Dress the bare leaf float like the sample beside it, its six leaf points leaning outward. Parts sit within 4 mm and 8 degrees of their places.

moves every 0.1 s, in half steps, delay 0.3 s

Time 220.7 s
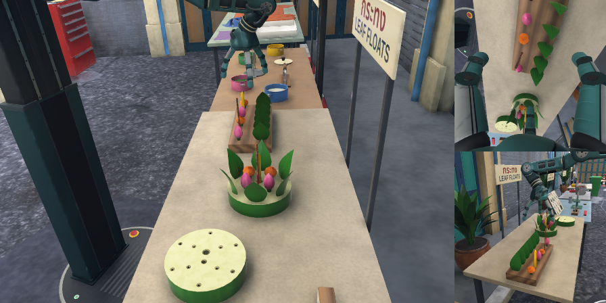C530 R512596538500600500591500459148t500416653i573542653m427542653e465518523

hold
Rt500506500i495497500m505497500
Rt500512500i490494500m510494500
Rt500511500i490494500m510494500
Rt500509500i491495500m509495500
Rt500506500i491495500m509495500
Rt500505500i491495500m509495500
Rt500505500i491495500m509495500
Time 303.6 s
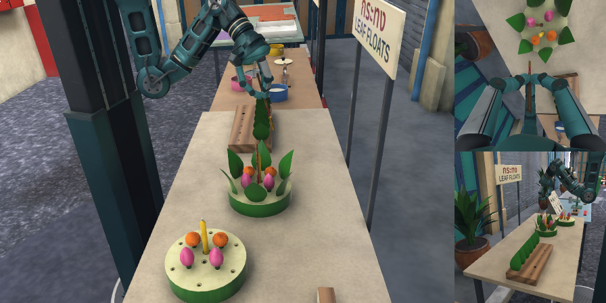C530 R519584464523597493449518584002t500490652i507504652m491505652e447575483

R458508379493528507500
R451514382493526509500
R447518383494526513500
R441520386494526515500
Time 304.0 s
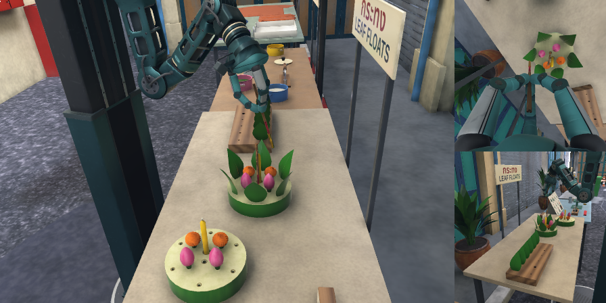C530 R513583434521596484469522592002t500490652i507504652m491505652e451575480

R434522391495524517500
R428526394497524519500
R427532398503524518500
R428542406508524513500
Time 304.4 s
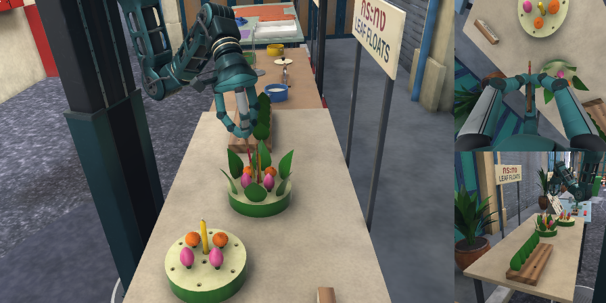C530 R502586412510597478483523596002t500490652i507504652m491505652e454574475

R430552416513522508500
R444562438520520499500
R461568460525518490500m507495496
R479562481520514487500
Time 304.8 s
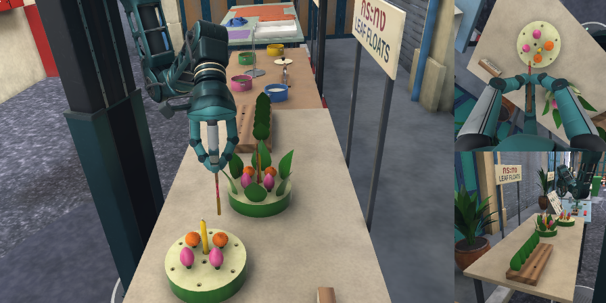C530 R487593391495598480497519598002t500490652i507504652m491505652e456573466

R493550497513508490500
R501528504505504495500i494496496m507495496
R501510504502502498500i494496496m507495496
Ri494496496m507495496
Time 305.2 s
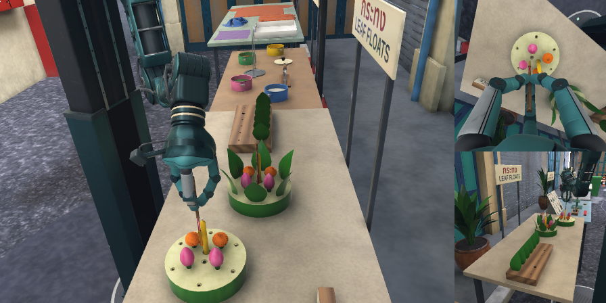C530 R478606382498600497510503599002t500490652i507504652m491505652e456571458

R500500500i494496496m507495496
Ri494496496m507495496
Ri494496497m506495496
R500506500498500502500i494496497m506495496
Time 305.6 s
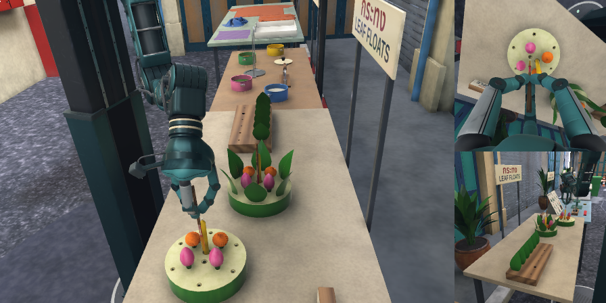C530 R478610382500600500512500599002t500490652i507504652m491505652e455571458

R500516500497500505500i494496497m507494496
R500526502499500504500i494495496m507494496
R500530500i494495496m507494496
R500528500i494495496m507494496
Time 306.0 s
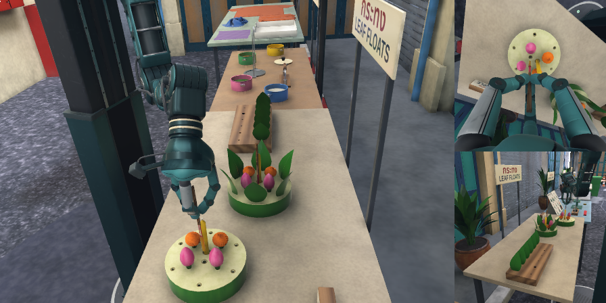C530 R478611382499600499512501599002t500490652i507504652m491505652e455571459

R500522500i494495496m507494496
R500518500m507494496
R500520500m507494496
R500516500m507494496
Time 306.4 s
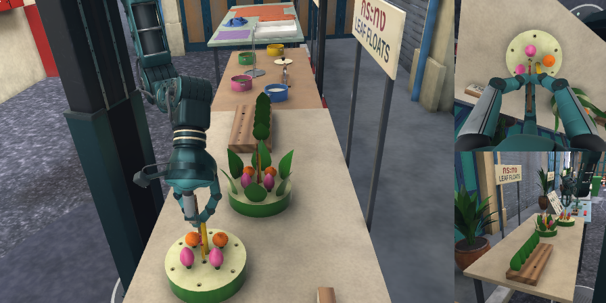C530 R478616382498600499512501599002t500490652i507504652m491505652e455571460

Rm507494496
Rm507494496
Rm507494496
Rm507494496
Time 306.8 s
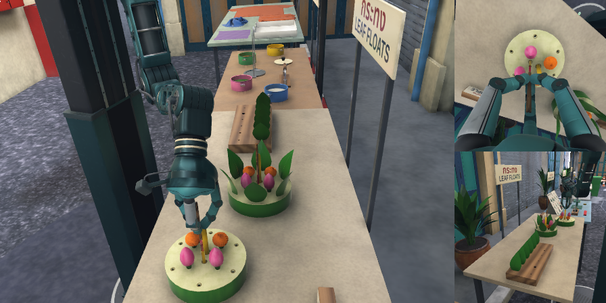C530 R478620382498600499512501599002t500490652i507504652m491505652e455571460

R500506500i494496497m507494496
R500518500i494496497m507494496
R500524500i494495497m507494496
R500524500i494495496m507494495
R500516500i494495496m507494495
Ri494495496m507494495
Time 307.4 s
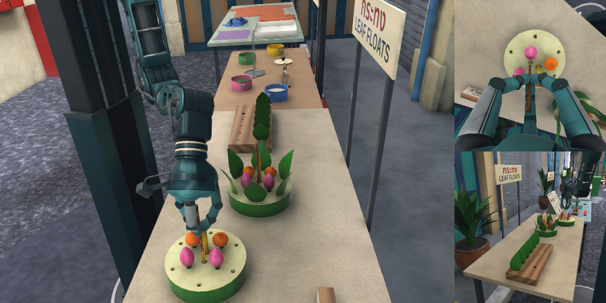C530 R478621382498600499512501599002t500490652i507504652m491505652e455571460

Rm506494496
Rm506494496
Rm506494496
Rt500503498i497498498m503497498
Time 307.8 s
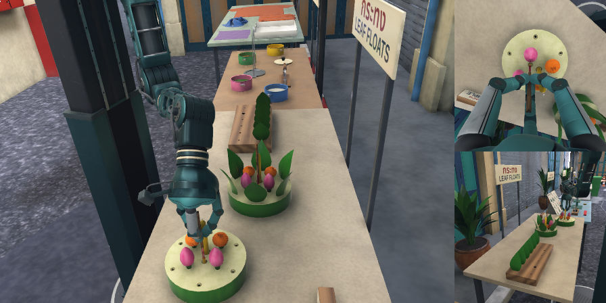C530 R478625382498600499512501599002t500490652i507504652m491505652e455571461

Rt500499500i499500500m501500500
Ri501500500m499500500
Rt500498500i501501500m499501500
Rt500498500i502501500m498501500
Rt500497500i503502500m498501500
Rt500492500i509505500m493504500
Rt500487500i513508500m488507500
Rt500485500i515509500m486508500
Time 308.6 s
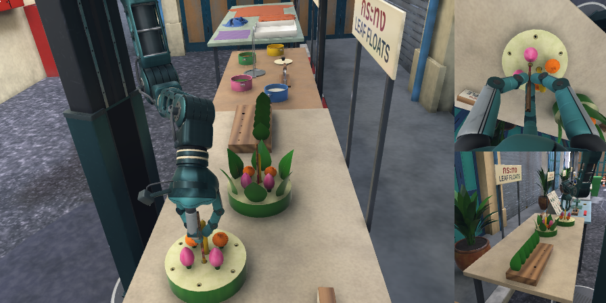C530 R478625382498600499512501599007t500487652i509505653m489506652e455571461

Rm490506500
hold
hold
hold
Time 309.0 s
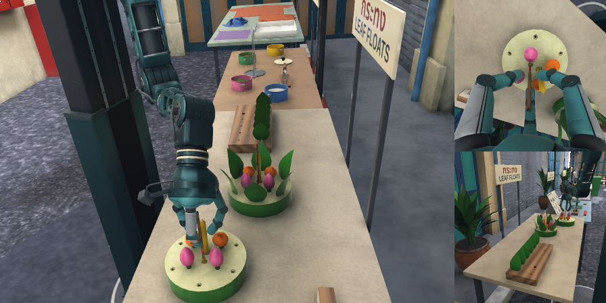C530 R478625382498600499512501599035t500473652i522513652m477513652e455571461

hold
R500490500
R500472502
R502454502
R502442502
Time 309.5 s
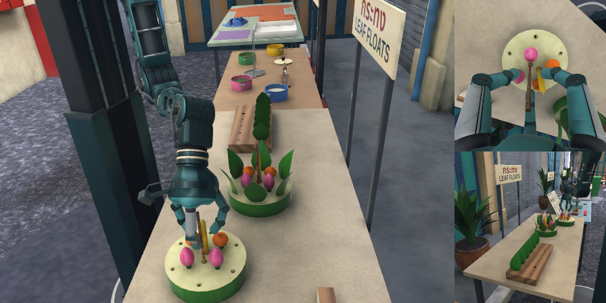C530 R478625382498600499512501599043t500470652i526515653m474515652e455571461

R502436500
R502436502
R512440510
R526448524502498498500
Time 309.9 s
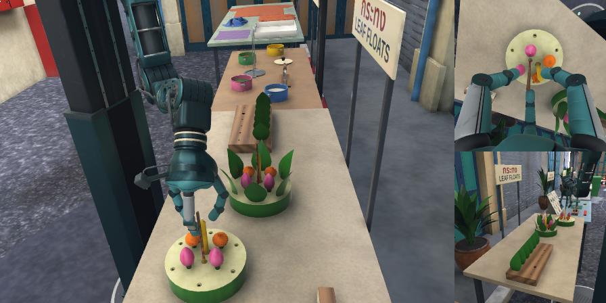C530 R478615382498600499512502599043t500470652i526515653m474515652e455571460

R544458548505496495500
R561466575507496495500
R572474596509496494500
R574482606511496494500
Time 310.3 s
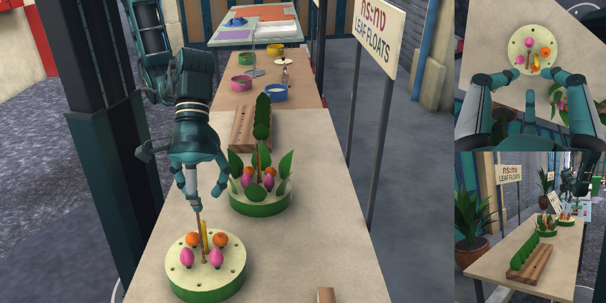C530 R482602386499600499512501599043t500470652i526515653m474515652e457571458

R572490608511498492500
R570496608511498492500
R568498611511496492500
R566502611511496490500
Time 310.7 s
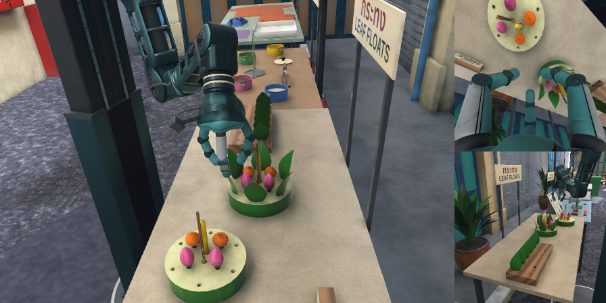C530 R496597407503600505508495599043t500470652i526515653m474515652e459572464

R565506613510496488500
R561508616510496488500
R553512617510496488500
R542518621512496488500
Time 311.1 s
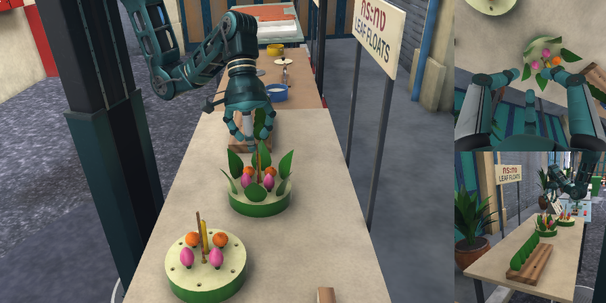C530 R512597433510599513505487599043t500470652i526515653m474515652e460573473

R530524623515498490500
R518528625515502492500
R506534625515504494500
R493540625517506495500
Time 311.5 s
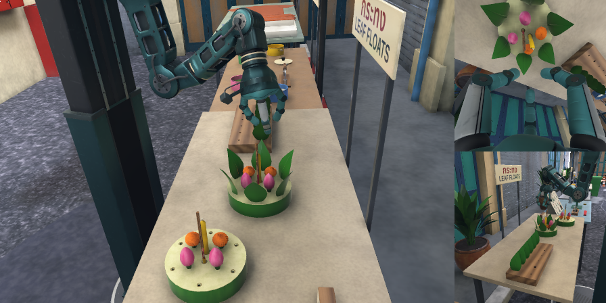C530 R521601459517596520501479598043t500470652i526515653m474515652e456574480

R485548622518508497500
R478552619516510497500
R479556611516510497500
R482558602514510498500
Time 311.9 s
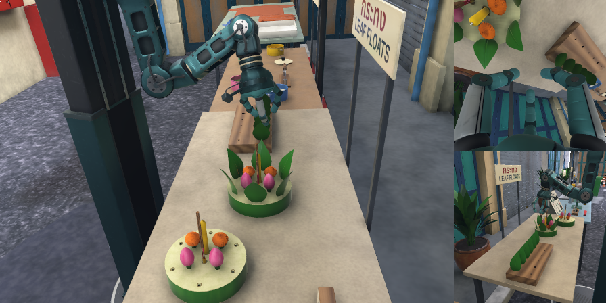C530 R521607483521594528504470595043t500470652i526515653m474515652e450575483

R489554583512508498500
R497544555508504499500
R502530528
R504514510
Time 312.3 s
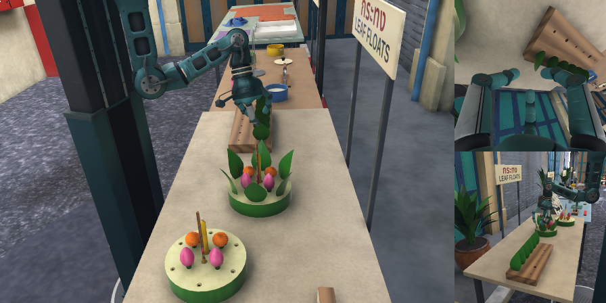C530 R516618505525590535510461592043t500470652i526515653m474515652e443575482

hold
R500500500
hold
R503512508t500504500i496497500m504498500
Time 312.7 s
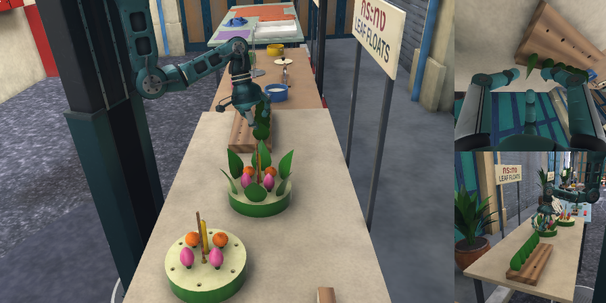C530 R517624511525589537511459591043t500470652i526515653m474515652e443575482

R511532517
R514546524502500500500t500504500i496497500m504498500
R516548526t500504500i495497500m504498500
R514542522t500504500m504498500
R509532517t500504500i495497500m504498500
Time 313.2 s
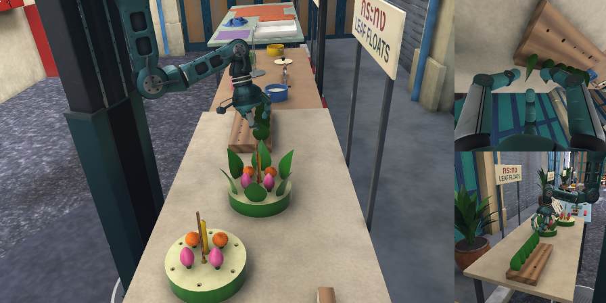C530 R518628513525589538511459591036t500474652i523513653m477513652e445575483

R506520511t500504500i495497500m504498500
Rt500504500i495497500m504498500
Rt500504500i495497500m504498500
Rt500504500i495497500m504498500
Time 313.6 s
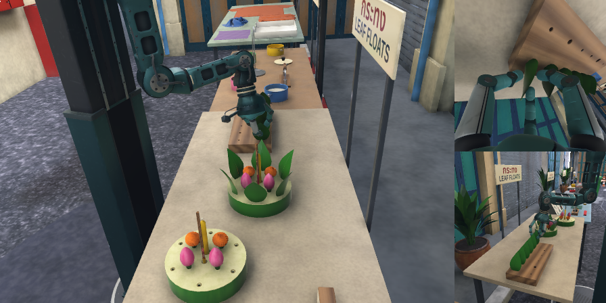C530 R520636517525589538511458590028t500478652i519511653m480511652e447575484

Rt500504500i495497500m504498500
Rt500504500i495497500m504498500
Rt500504500i495497499m504497500
Rt500499500i497498499m505497500
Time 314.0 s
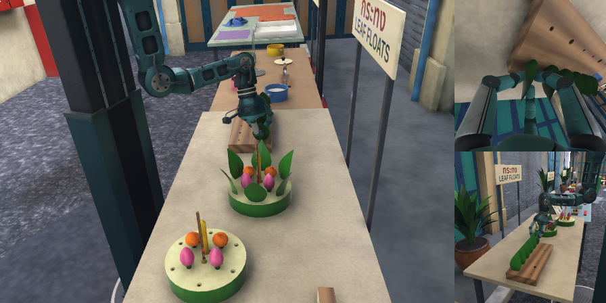C530 R520636518526589538511458590015t500483652i512507653m485509652e448575484

Rt500501500m501499500
R500492500t500505498i494496497m504498497
R500474500t500509496i491494495m507496495
R502462498500502500500t500510495i489493493m509494494
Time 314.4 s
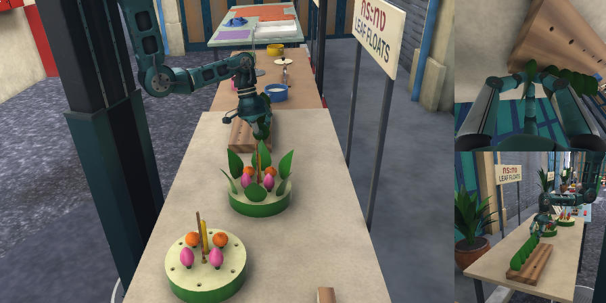C530 R520636518526589538511458590009t500485653i509505653m488507653e448575484

R503458495500504500500t500510495i490494494m507495496
R511462482502516498500i491494494
R520470462503536495500t500509496i492494495m505496497
R529478441505554495500i492494494m505496497
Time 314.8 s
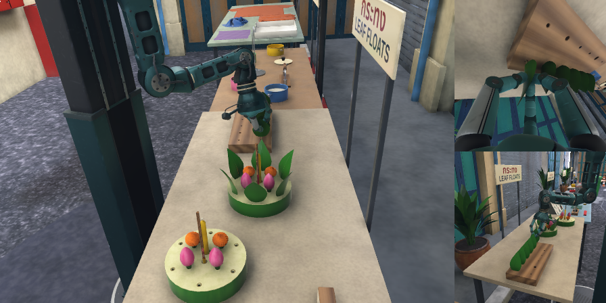C530 R520632518526589538511458590005t500486652i507504652m491505651e448575484

R539480427509570493500i492494494m505496497
R544476420511578490500i492493495m504496498
R543476416511580490500i493493495m504496497
R541476416510580488500t500510495i493493495m504496497
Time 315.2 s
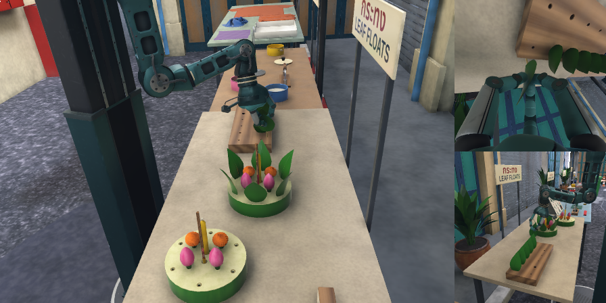C530 R525625510536587533531456584004t500486652i507504652m492505651e448575484

R541476416510580486500i493493495m504496497
R539476417510580486500i493493495m504496498
R539476413510580486500i493492495m503496498
R534478409510580486500i493492495m503495498
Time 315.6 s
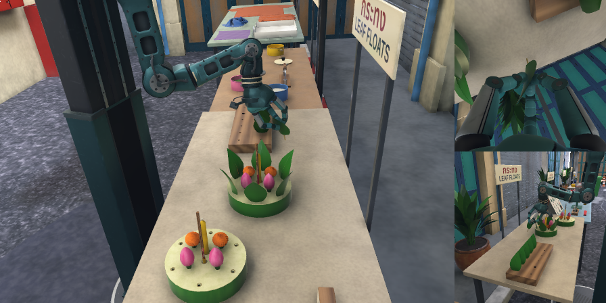C530 R535620492556582512567446550004t500486652i506504652m492505651e450575484

R528482406510580488500i494492495m503495497
R519484404511580490500i494492495m503495497
R511486401511582490500i494492495m503495498
R500490399509582493500i494492495m503495498
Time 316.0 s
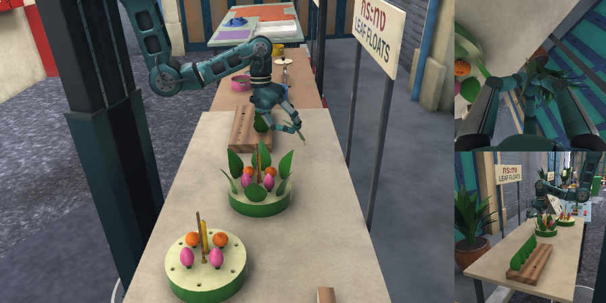C530 R543615473563576483577436502004t500486652i506504652m492505651e456574483

R490494398510582496500i494492495m502495498
R478500400512580500500t500510495i494492495m502495498
R468504402512580500500i494492495m502495498
R459506405514580502500i494491495m502495498
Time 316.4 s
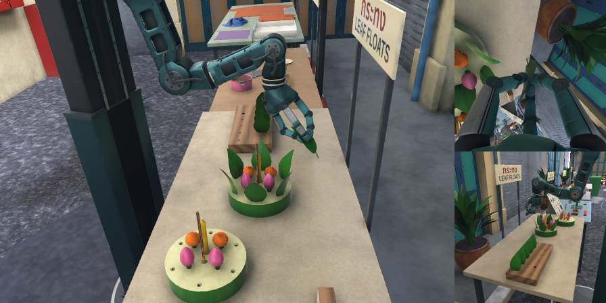C530 R546612451549575454559434455004t500486652i506504652m492505651e465573480

R449510411515580504500i495491495m502495498
R442512418517580505500i495491496m501495499
R437514423519580505500i495491496m501495499
R433516426521580505500i495491496m501495499
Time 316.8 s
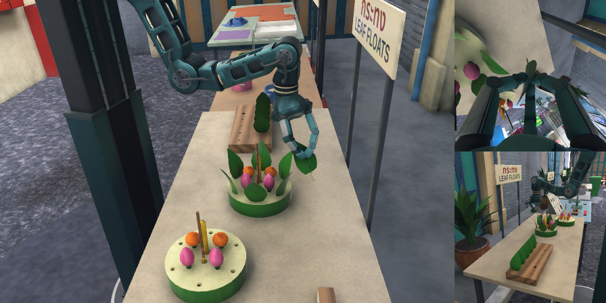C530 R539613430516580442522440423004t500486652i506504652m492505651e473570472

R430518430521578505500t500511494i495491495m501495498
R427518435521578503500i495491495m501495498
R425516439520578501500t500510495i495491495m501495498
R424516443518578499500i495491496m501495499
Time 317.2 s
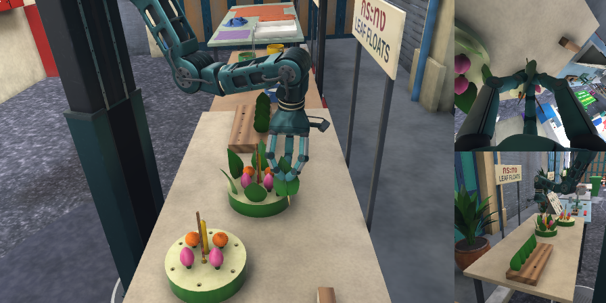C530 R525616413481587455476451416004t500486652i506504652m492505651e477566461

R425516447516574499500i495491496m501495499
R434518456512562498500i495491496m501495499
R453518469508546499500i495491495m501495499
R471514484504528499500i495491495m501495498
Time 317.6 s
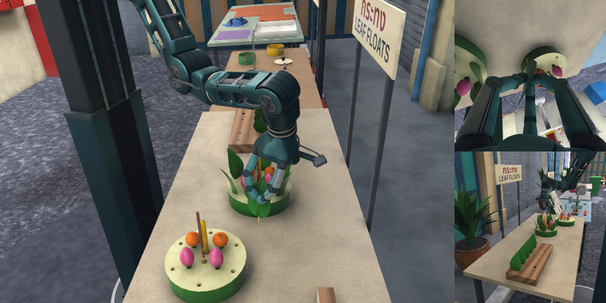C530 R509620400462592486432462437004t500486652i506504652m491505651e475561447

R489506494i495491495m501495498
Ri495491496m501495499
Ri495491496m501495499
Ri495491496m501495499
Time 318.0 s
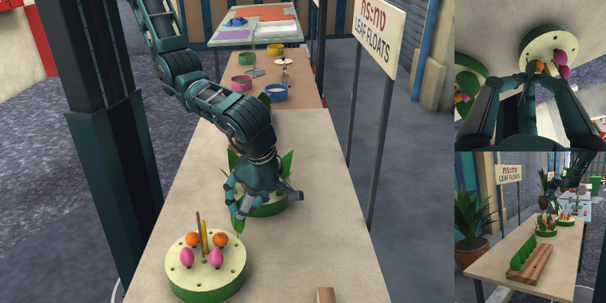C530 R498624394462592507414467462004t500486652i506504652m491505651e471559440

R502504498498504500500i495491495m501495498
R501508496496512503500i495491495m501495498
R502512498496512503500i495491495m501495498
R502516500498506500500i495491496m501495499
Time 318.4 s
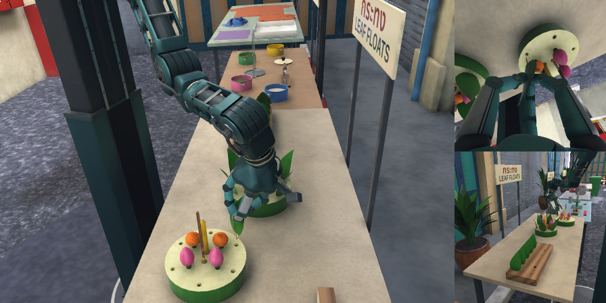C530 R498624394462592507413467463004t500486652i506504652m491505651e471559440

R500518500i495491496m501495499
R498518500i495491496m501495499
R498520500i495491495m501494498
R498524500i495491495m501495498
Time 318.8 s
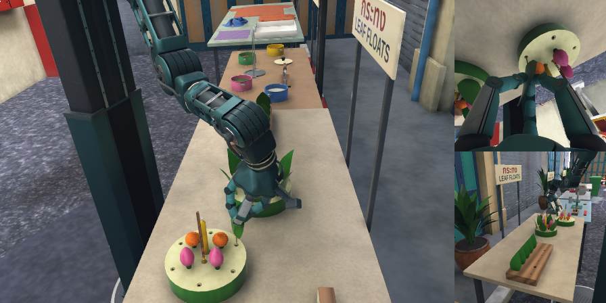C530 R498626393461592507411465469004t500486652i506504652m491505651e471559440

R500524498i495491495m501495498
R500522500i495491496m500495499
R500516500i495491496m501495499
Ri495491496m501495499
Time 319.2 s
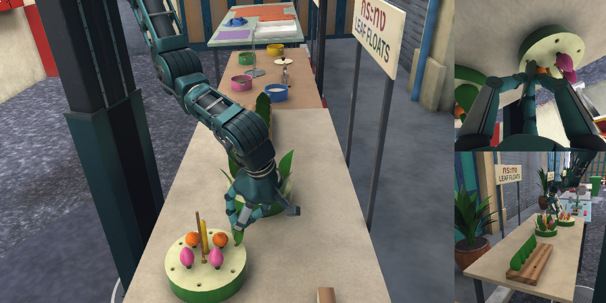C530 R498631393461592507411465469004t500486652i506504652m492505651e471558439

Ri495491496m501494499
Ri495491495m501494498
Ri495491495m501494498
Ri495491495m501495498
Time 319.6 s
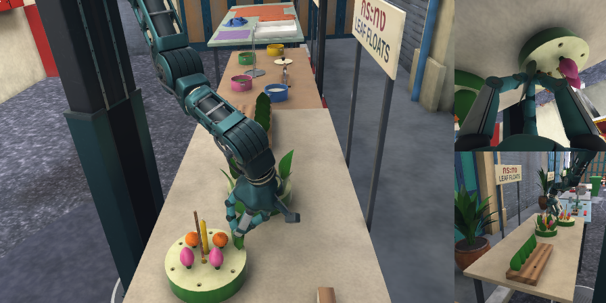C530 R498634393461592507411465469004t500486652i506504652m491505651e472557438

Ri494493496m501496499
Rt500505498i498496498m500498499
Rt500499500i500500501m500500501
Ri501500500m499500500
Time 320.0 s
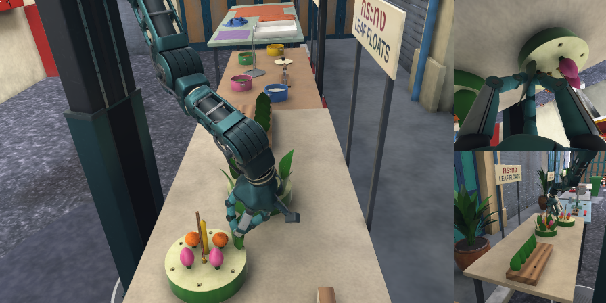C530 R498634393461592507411465469004t500486652i506504652m492505651e472557438

Rt500499500i501501500m498501500
Rt500499499i502501499
Rt500497499i503502499m496502500
Rt500490500i513507500m491505501
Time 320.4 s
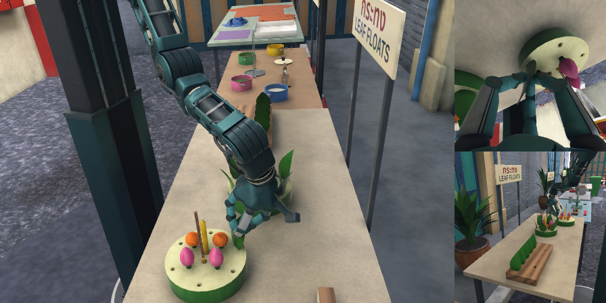C530 R498634393461592507411465469007t500484653i507504652m491505651e472557438

Rt500485500i517510501m486508501
Rt500489500i515509501m487507501
Rt500495500m491505501
hold
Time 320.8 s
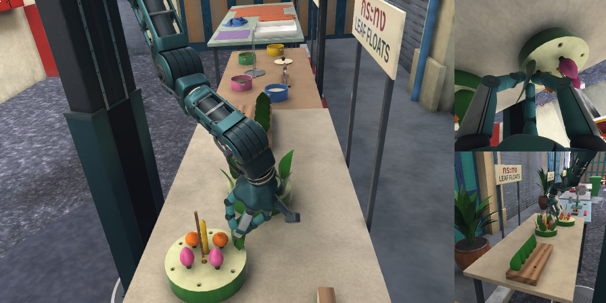C530 R498634393461592507411465469020t500478652i514508651m485508651e472557438

hold
R506490499
R516472497
R524456496
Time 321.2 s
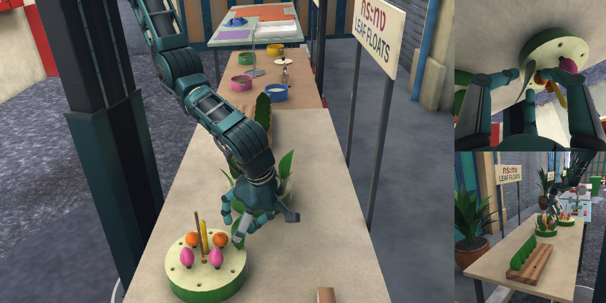C530 R498634393461592507411465469043t500470652i526515652m475515652e472557438

R528446498
R531446501500502500500
R533450507
R543458526504504497500
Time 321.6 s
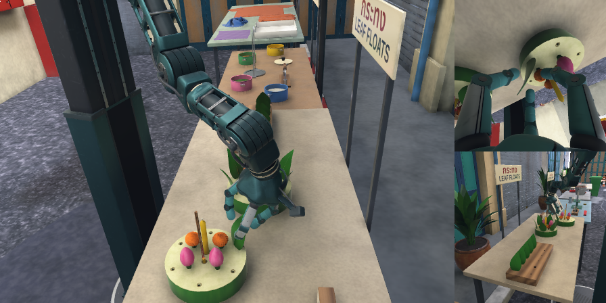C530 R500629393461592507411465470043t500470652i526515652m474515653e473557438

R555464554507506493500
R563472579507506491500
R570476598506506489500
R568480611506506489500
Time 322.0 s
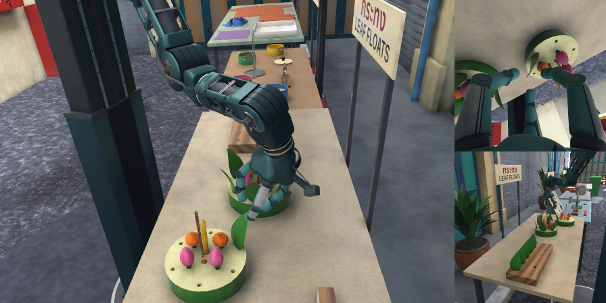C530 R508618395463592508411466471043t500470652i526515652m474515653e476556439

R561482614506504489500
R553484617506502489500
R545488620508500489500
R536494626511498490500
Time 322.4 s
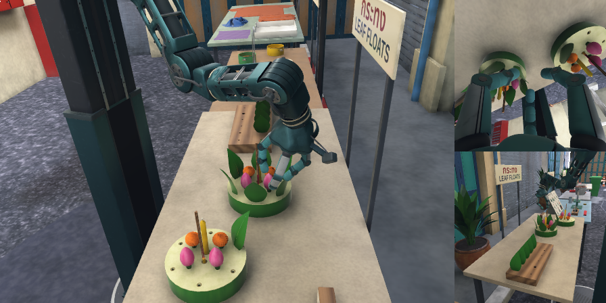C530 R524613418471595515407475474043t500470652i526515652m474515653e477563452

R526498627511496492500
R518502629513496494500
R511506630515494496500
R502510629515494496500
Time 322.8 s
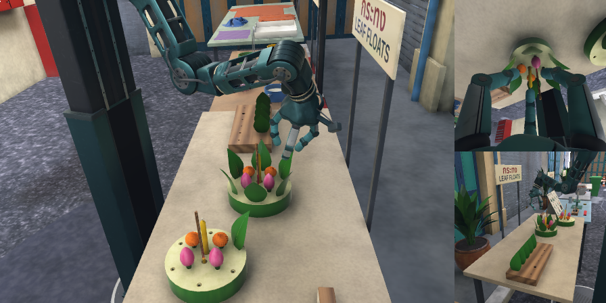C530 R532610441477595519405483472043t500470652i526515652m474515653e475566462

R492514629516492497500
R486516628516492497500
R484518628515492496500
R482520628513494494500
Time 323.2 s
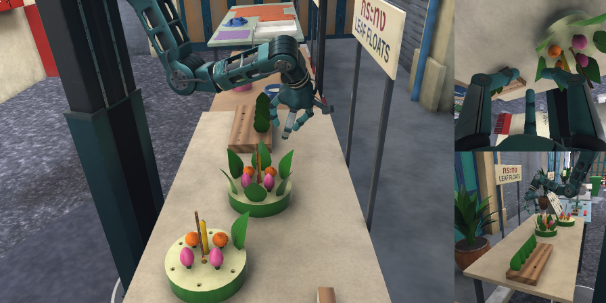C530 R534612469480594527406489467043t500470652i526515652m474515653e470570472

R480522627513494492500
R479524621513494492500
R479526613511496492500
R484528588509498493500
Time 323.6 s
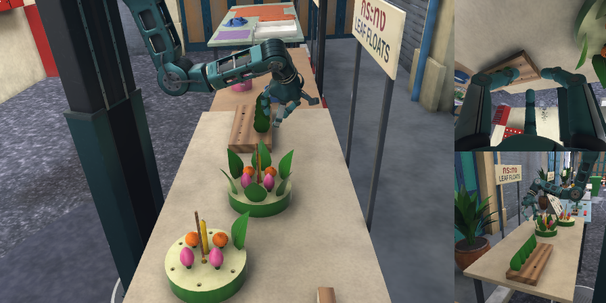C530 R530616500480591536408496460043t500470652i526515652m474515653e459574481

R489530556
R495522529
R498510511502500500500
hold
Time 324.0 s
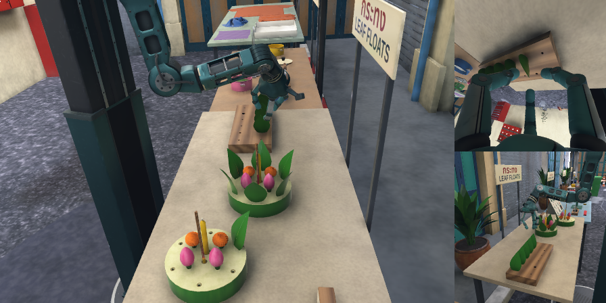C530 R526621520483590541410503457043t500470652i526515652m474515653e454574484

hold
hold
R500504502m501500500
R498522512t500504500i496498500m504497500
